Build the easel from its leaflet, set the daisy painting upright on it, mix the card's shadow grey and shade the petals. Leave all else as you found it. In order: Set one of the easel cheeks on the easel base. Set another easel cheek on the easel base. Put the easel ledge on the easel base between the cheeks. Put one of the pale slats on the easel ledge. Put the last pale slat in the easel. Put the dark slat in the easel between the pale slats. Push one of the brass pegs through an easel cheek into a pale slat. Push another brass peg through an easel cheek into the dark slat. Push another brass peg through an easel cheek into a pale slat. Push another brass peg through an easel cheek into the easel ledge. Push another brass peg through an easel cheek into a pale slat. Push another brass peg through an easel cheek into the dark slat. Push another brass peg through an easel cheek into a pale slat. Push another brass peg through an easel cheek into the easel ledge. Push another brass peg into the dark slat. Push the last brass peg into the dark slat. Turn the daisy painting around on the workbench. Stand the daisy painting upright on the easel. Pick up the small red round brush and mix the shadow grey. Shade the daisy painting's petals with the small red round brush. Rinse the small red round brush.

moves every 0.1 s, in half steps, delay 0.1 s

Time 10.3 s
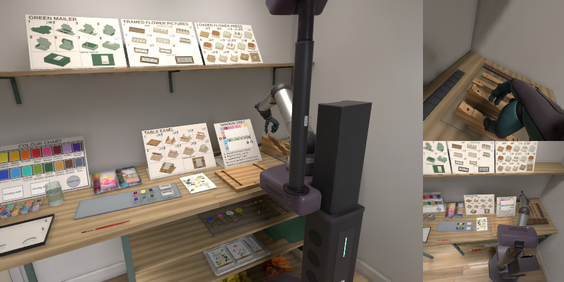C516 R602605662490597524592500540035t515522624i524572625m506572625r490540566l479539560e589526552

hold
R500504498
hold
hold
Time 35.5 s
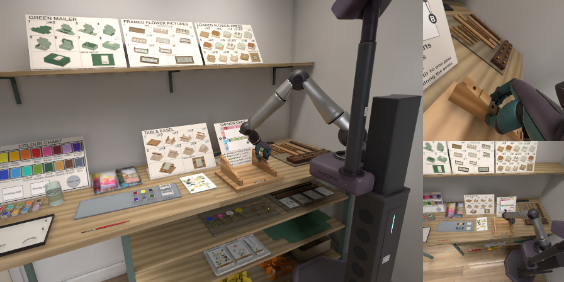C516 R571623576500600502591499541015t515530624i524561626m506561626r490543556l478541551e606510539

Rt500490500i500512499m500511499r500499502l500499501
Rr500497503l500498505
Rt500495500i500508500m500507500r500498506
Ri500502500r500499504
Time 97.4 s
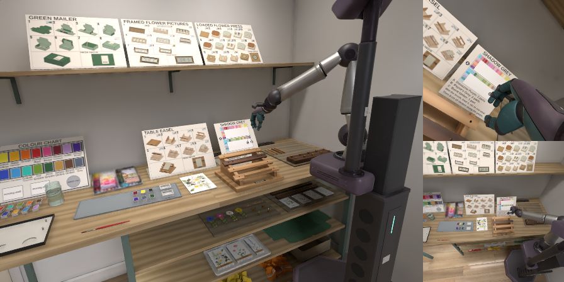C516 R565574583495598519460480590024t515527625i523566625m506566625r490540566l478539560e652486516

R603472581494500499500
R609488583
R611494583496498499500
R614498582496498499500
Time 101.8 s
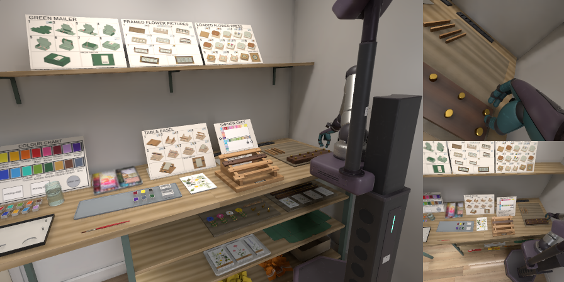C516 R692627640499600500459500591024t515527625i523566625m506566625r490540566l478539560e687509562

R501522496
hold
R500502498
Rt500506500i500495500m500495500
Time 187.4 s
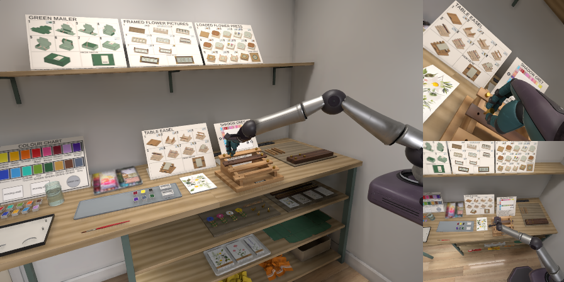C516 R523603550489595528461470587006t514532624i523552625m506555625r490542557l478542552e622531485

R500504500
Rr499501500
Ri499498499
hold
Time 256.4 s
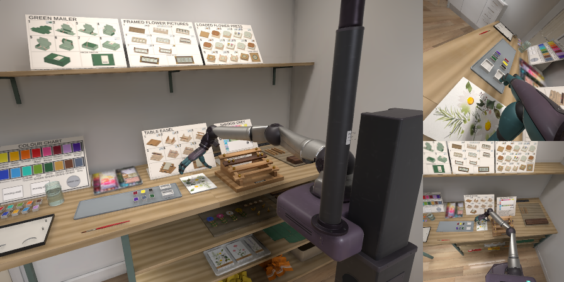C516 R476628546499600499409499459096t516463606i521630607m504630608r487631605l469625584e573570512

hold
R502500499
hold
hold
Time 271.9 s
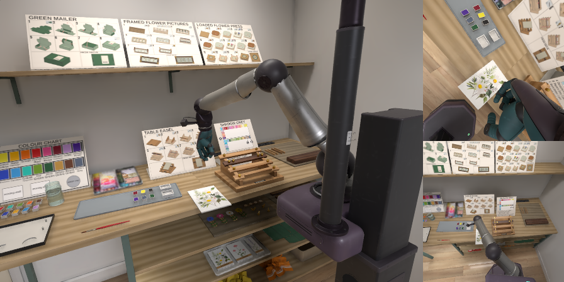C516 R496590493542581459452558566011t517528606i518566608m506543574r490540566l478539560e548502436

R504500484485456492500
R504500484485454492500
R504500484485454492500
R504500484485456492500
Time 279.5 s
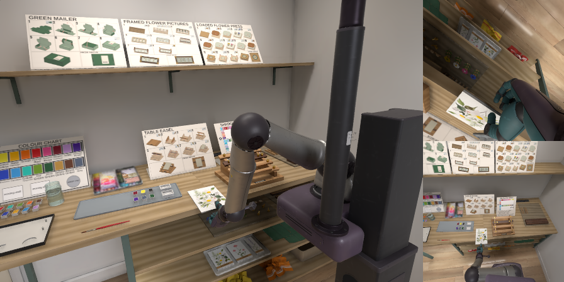C516 R500644483462499592500600501011t517528606i518566608m506543574r490540566l478539560e526536399

R495498519
R498500510
hold
Rt500505500i500495500
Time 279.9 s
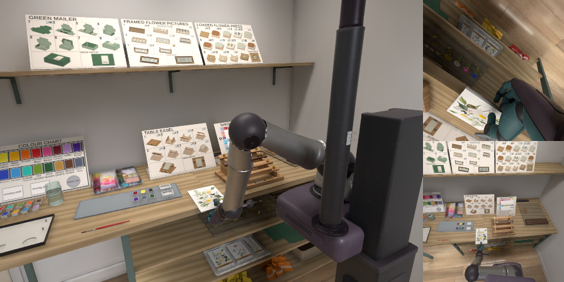C516 R499644486462499592500600501011t517528606i518566608m506543574r490540566l478539560e525536402

hold
Ri500495500
Ri500495500
Rt500501500i500495500
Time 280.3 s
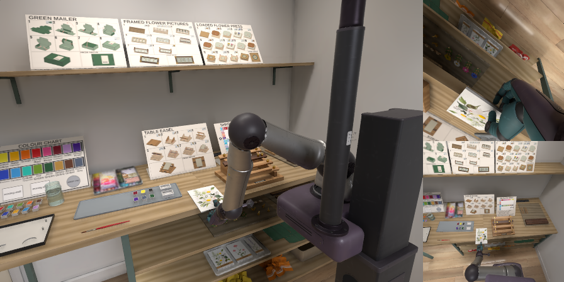C516 R499644486462499592500600501005t517532606i518561608m506543574r490540566l478539560e525536402

Rt500502500i500495500
Rt500503500i501495500
Rt500499500i501495500
Rt500499500
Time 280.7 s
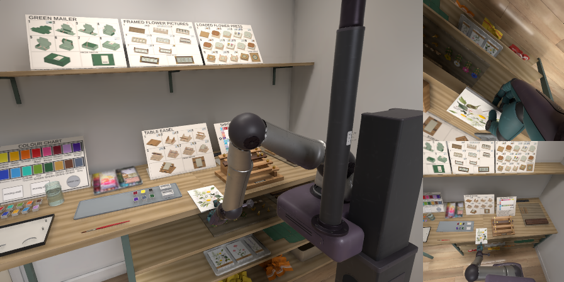C516 R499644486462499592500600501001t517534607i519556608m506543574r490540566l478539560e525536402

Rt501503498i501497498m500500499r500500499l501500499
Rt501509495i501493494m500500497r500500497l501500497
Rt502515492i502489491
Rm500500497r500500497l501500497
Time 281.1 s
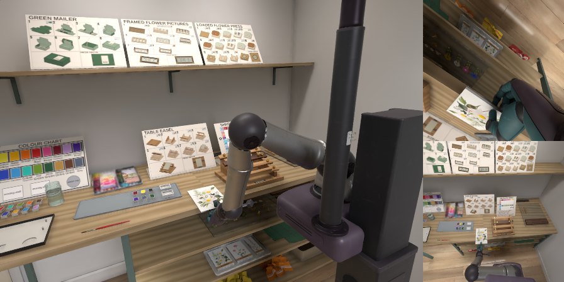C516 R499644486462499592500600501000t518535606i519552607m506543573r490540565l479539559e525536402

Rt502515492i503487492m500500497r500500497l501500497
R502498499m500500497
R502490500504500501500m500500497r500500497l500500498
R502482500507500504500t502515492i503487491m500500497r500501497l500500498
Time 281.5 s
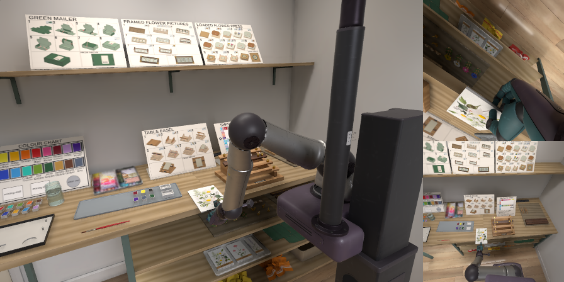C516 R499644486462500592500600500000t518535606i519552607m506543569r490540561l479539555e525536402

R502474500509500504500
R502472499509500504500m500500497r500501497l500501498
R502470500509500504500
R502466500509500504500
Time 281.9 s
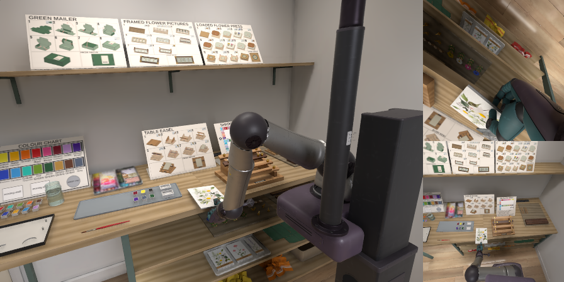C516 R499641486462495592498600505000t518536606i519553608m506544566r490541558l479539553e526535400

R502458500t501515491m500501498r500501499l500501499
R502454500
R502464500
Rm500501499r499501499l500501499
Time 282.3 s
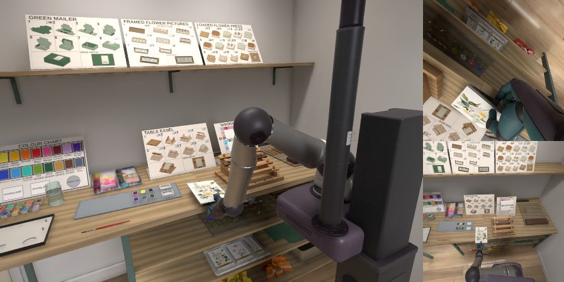C516 R499634486462491592497600508000t518536606i519553608m506544563r490541557l478541551e528531399

hold
hold
R497458512504500501500e517476496
R492418523506500501500e535448500
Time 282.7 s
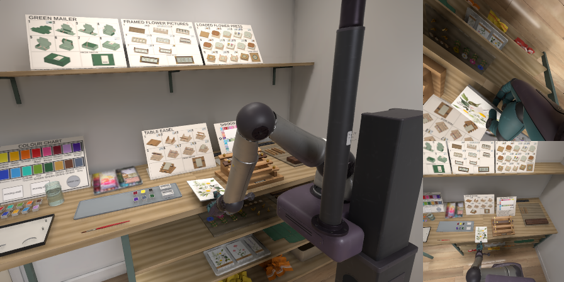C516 R499632486462491592497600508000t518536606i519553608m506545563r490542556l478542551e530529399

R488386532508500502500e550428506
R484388539510500500500
R475414562516498500500
R463446584522498501500
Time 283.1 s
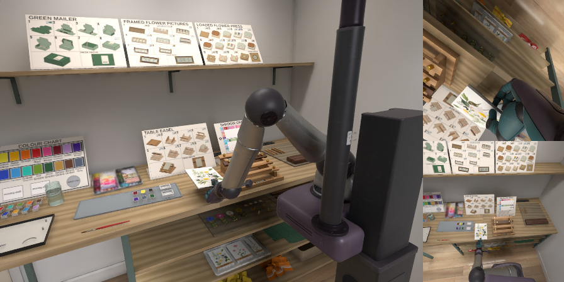C516 R496616491462488591496599512000t518536606i519553608m506545562r489542556l478542551e537519400

R454476604526496502500
R453492606528496503500
R467498576
hold
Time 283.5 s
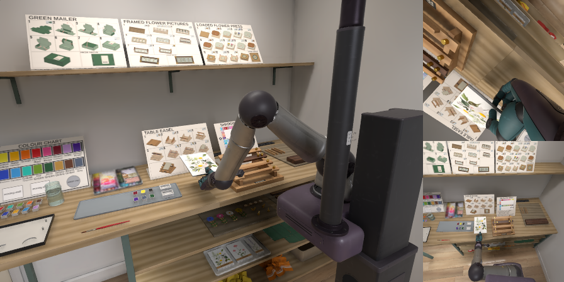C516 R489609507460475588495597525000t518536606i519553608m506545562r489542556l478542551e531524406

R498498510
R504498499502500500500
hold
hold
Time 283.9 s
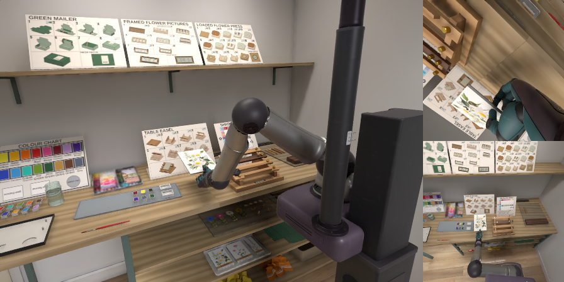C516 R487609511460471587495596529000t518536606i519553608m506545562r489542556l478542551e528527408

B500499500
B499494500
R502498500 B496484500
B493472499
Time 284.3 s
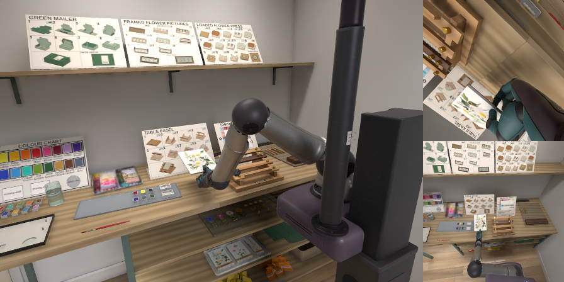C516 R487609512460471587495595530000t518536606i519553608m506545562r489542556l478542551e528527408

B490461499
B488452499
B487444499
B486438499
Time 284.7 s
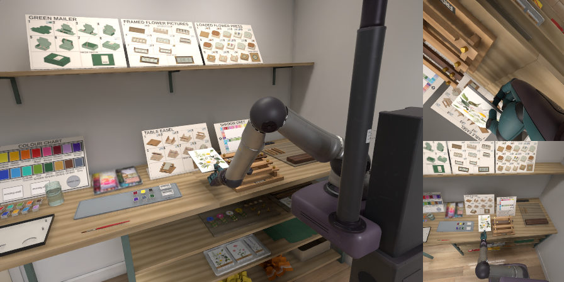C516 R503609515460471587495595529000t518536606i519553608m506545562r489542556l478542551e544527411

B485435499
B484434498
B484435498
B485438499
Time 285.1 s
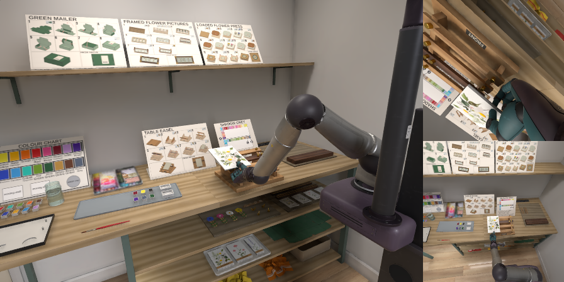C516 R531609520461471587495595529000t518536606i519553608m506545562r489542556l478542551e571527416

B487444499
B488451499
B490460499
B493470499
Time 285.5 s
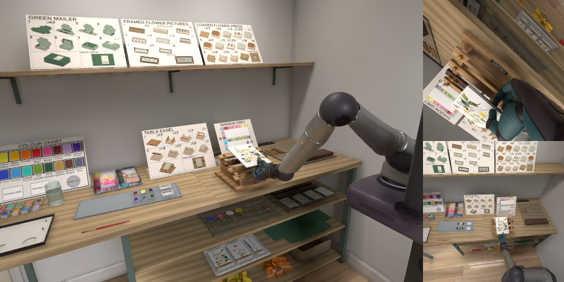C516 R556609525461471587495595529000t518536606i519553608m506545562r489542556l478542551e595527421

B496482499
hold
Rt500515490r500501500
hold
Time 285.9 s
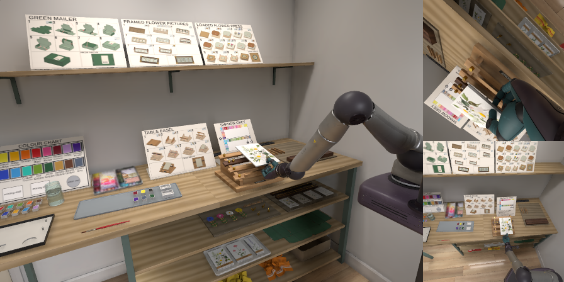C516 R565609527461471587495595530000t518536606i519553608m506545562r489542556l478542551e604527422

hold
hold
R489510522506498501500
R472526541512496503500
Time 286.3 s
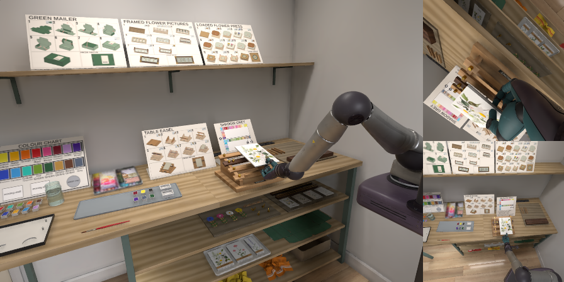C516 R564609526461471587495595530000t518536606i519553608m506545562r490543556l478542551e604527422

R469546544
R480556532506496501500
R494542515
hold
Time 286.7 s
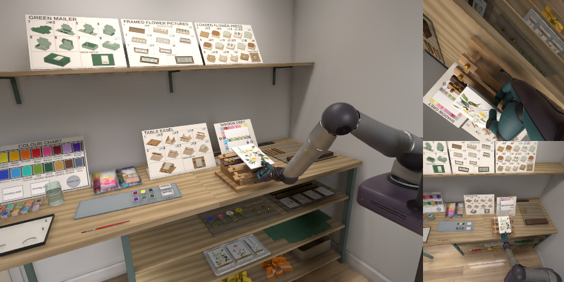C516 R559615533460466585494594534000t518536606i519553608m506545562r490543556l478542551e598537427

hold
R502498499
hold
R502500500
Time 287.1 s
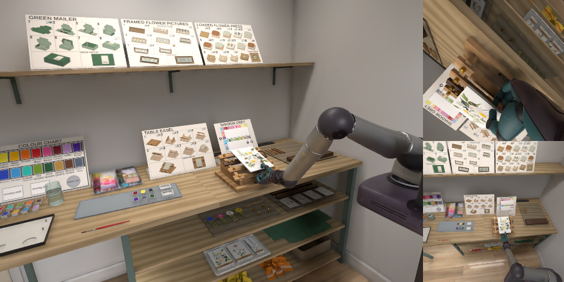C516 R559618534459466585494594534000t518536606i519553608m506545562r490543556l478542551e596539428

R500504500498500500500
R500512502495500497500
R500514502493500496500
R500514502491500496500
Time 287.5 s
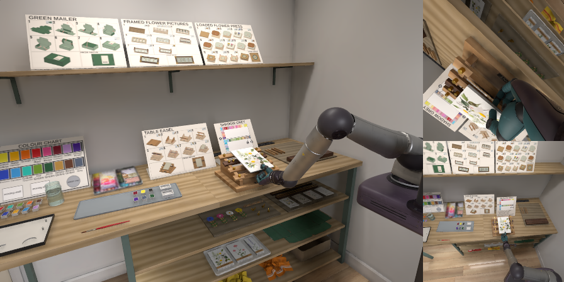C516 R559619534459468585494594533000t518536606i519553608m506545562r490543556l478542551e596539429

R500512502489500495500
R500512502489500495500
R501510502489500495500
R501512502489500495500
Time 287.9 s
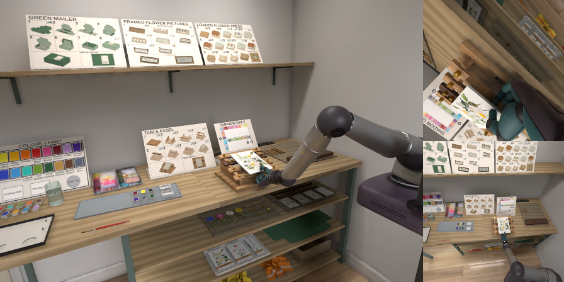C516 R559622534458475587497596527000t518536606i519553608m506545562r490543556l478542551e596538431

R501510502487500495500
R501510502487500495500
R502506500
R502502500497500497500
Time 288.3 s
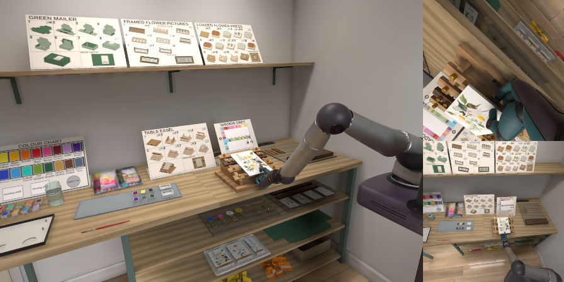C516 R558625535458482589500598520000t518536606i519553608m506545562r490543556l478542551e597536433

hold
hold
hold
Rt499512493i502489493
Rt500504498i501496498
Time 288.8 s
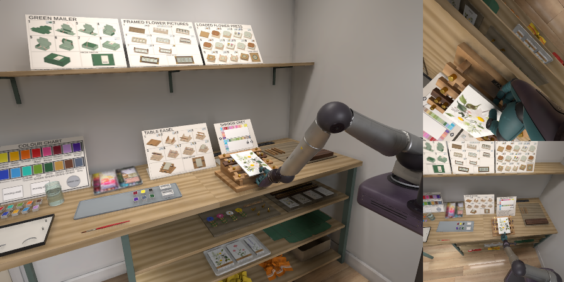C516 R558625535457484589501598518000t518536606i519553608m506545562r490543556l478542551e597536433

Rt500499500i500501500
R502502500t500496501i499504500
Rt500495501i499506500
hold
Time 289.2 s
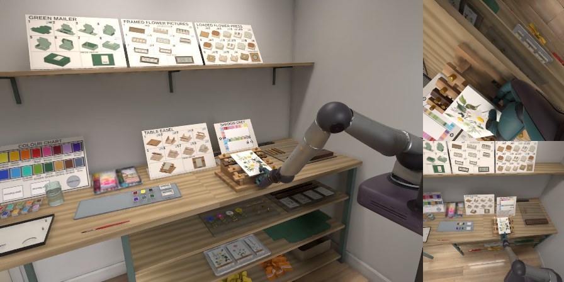C516 R558625535457484589501598518001t518534606i519554608m506545562r490543556l478542551e597536433

Rt500499499
R502502499t500502499i499504501
R502502499498500500500i499505501
R502502499489500495500
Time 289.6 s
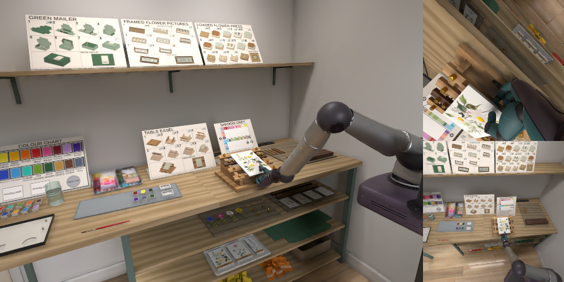C516 R558625535457485589502598518005t518531606i519555607m506545562r490543556l478542551e597536433

R502502499478502491500i499505501
R504500501470502487500i499504501e509482486
R502498499468500486500t500495502i499507500m500499503r500499502l500499501e503506460
R500496498476498490500m500499506r501497503l501498505
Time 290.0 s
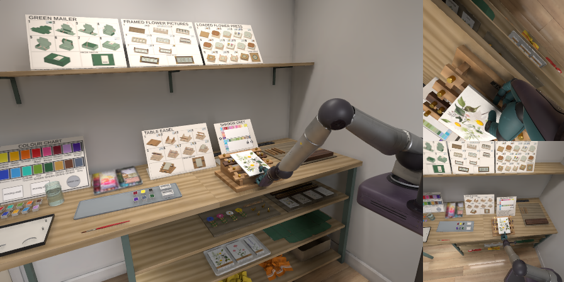C516 R559626535458496591507599508006t518532606i518561608m506545562r490543556l478542551e599533433

Rt500495501i500504499r500498506l501499504
Rt500499499m500500506r500499504l501498504
R505500497i500499500m500500506l500499504
R509504486t500501499m500499505r500500502l500499504
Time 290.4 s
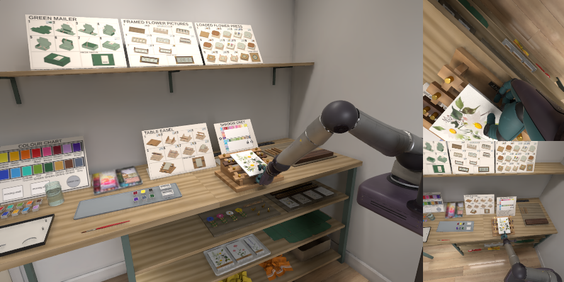C516 R558626535457508590511599497013t518527607i518566608m506544569r490540561l478540555e599534428

R516508475r500500502
R517510469492502498500r500500502l501500502
R517510471482502496500m500500501r500500502
R513512472470504495500r500500502e495538443
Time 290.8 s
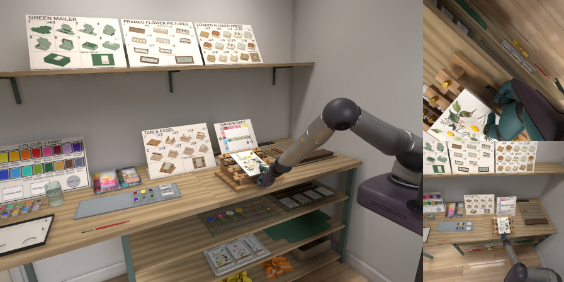C516 R560627532457509590511599496012t518528606i517565608m506543574r490540563l478539559e600533428

R511512478463504493500r500500502e496522474
R512512484457506492500e496508499
R511512486457506490500
R509508490469504493500
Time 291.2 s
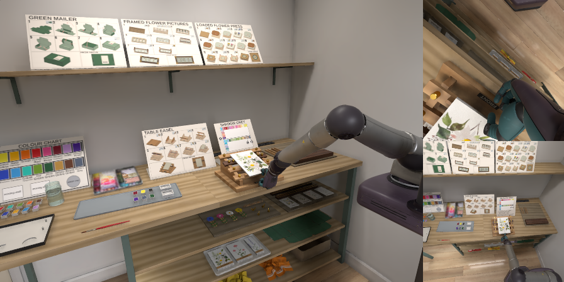C516 R562631527460528587515596476011t518528606i517565608m506543574r490540566l479539560e599537421

R505502495
hold
hold
hold
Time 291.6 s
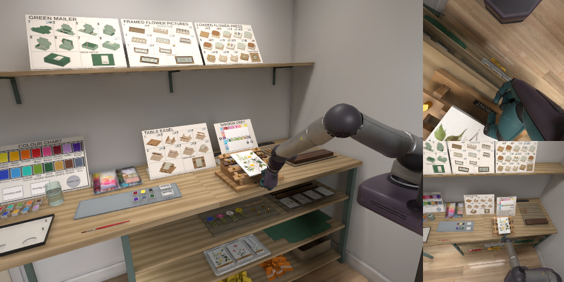C516 R563632526463541583517591463011t518528606i517565608m506543574r490540566l479539560e599536423

hold
hold
R500500498
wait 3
R500492508
R498486516
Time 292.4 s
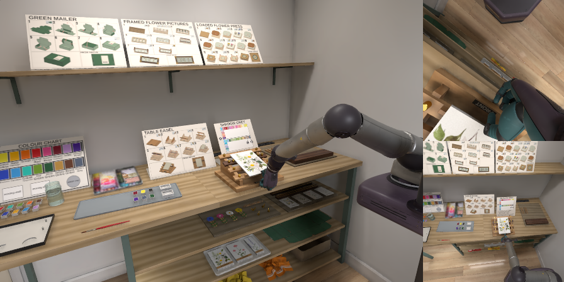C516 R562632526463541583517591463011t518528606i517565608m506543574r490540566l479539560e599536423

R495484521500498502500
R495488519
R494490517
R494490517
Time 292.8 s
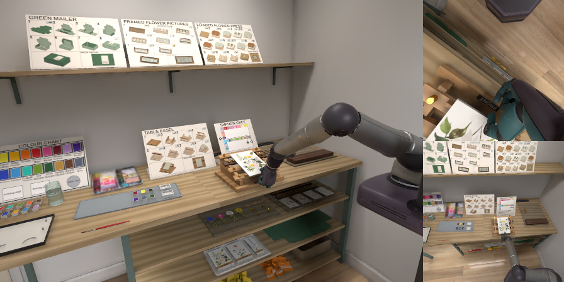C516 R561630529462541583517591463011t518528606i517565608m506543574r490540566l479539560e598536426

R494490517
R495492519
R494492517
R494490517
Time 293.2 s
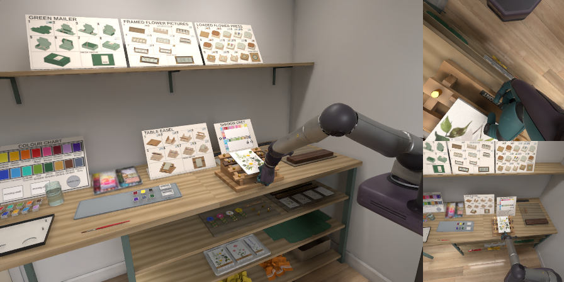C516 R560629533462541583517591463011t518528606i517565608m506543574r490540566l479539560e598536428

R494490517
R496490518
R494492517t499500501
R497492514
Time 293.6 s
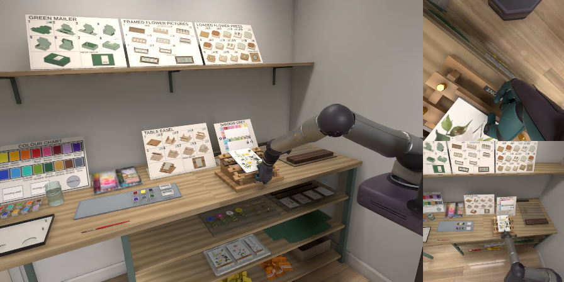C516 R558628536462541583517591463011t518528606i517565608m506543574r490540566l479539560e597537430

R503496497
R511500478
R517504463t501500500
R519504461
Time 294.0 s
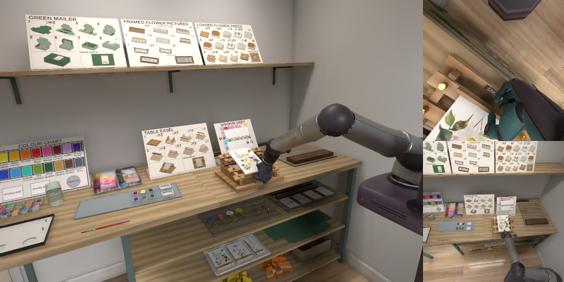C516 R559627535462541583517591463011t517528607i517565608m506543574r490540566l479539560e597537430

R515504473
hold
hold
hold
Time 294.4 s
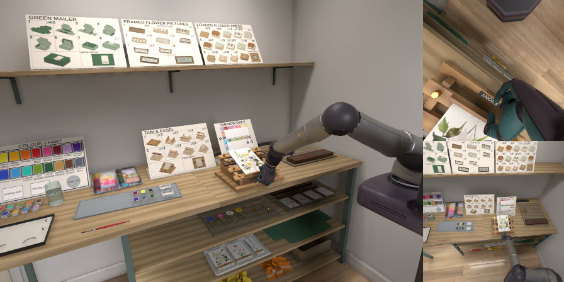C516 R560628531462541583517591463011t518528607i517565608m506543574r490540566l479539560e598535426

R508462485500496498500t500501499i500499499
R508428475499490496500i500499500
R499400479496478493500
R488396499493468488500
R478394515491460486500
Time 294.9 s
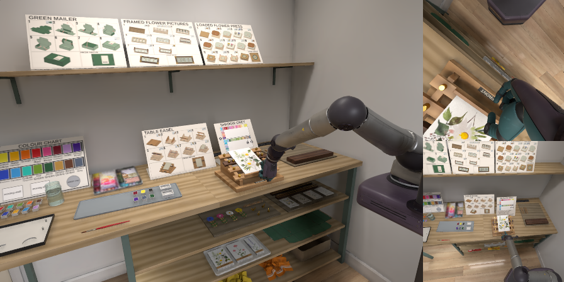C516 R561619527458542580521591463010t518529606i517565608m506543574r490540566l479539560e602530423

R472394522491458486500
R470394522491458486500
R470394522491458486500
R468398523491458486500
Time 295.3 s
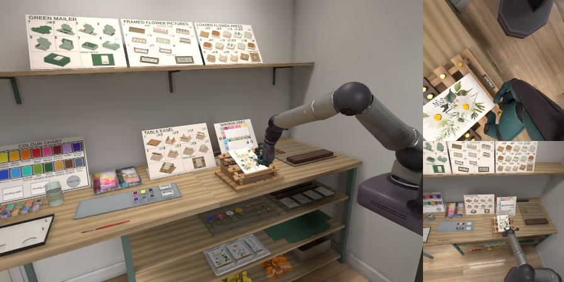C516 R555602530444551565537586465010t518529606i517565608m506543574r490540566l479539560e607520429

R468404523493458486500
R471428520495458485500
R474452514498458483500
R479474510502458484500
